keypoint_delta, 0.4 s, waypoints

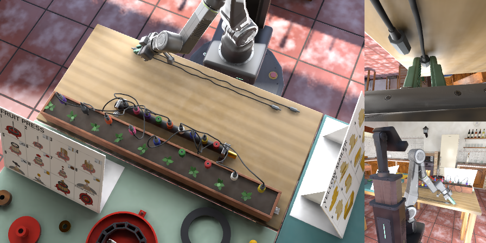R -235 1502 945, -64 71 31, -44 0 -90, 15. Base. Camera 1519, -3 92 38, 100 3 0

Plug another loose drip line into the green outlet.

R492369476537542451540533485
